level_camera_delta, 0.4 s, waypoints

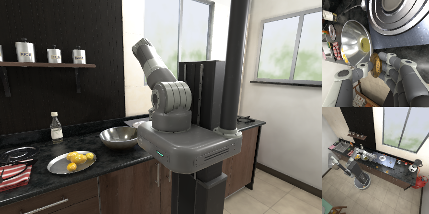R -46 342 1136, -56 81 -19, 77 59 25, 14, tips 0 -18 174, 30 16 177, 0 20 178, -30 17 177. Base. Camera 1346, 0 21 98, 100 -1 0

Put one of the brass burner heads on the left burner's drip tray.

R383497613498510504486t500524488i500490496m500484494r500487495 B500500500
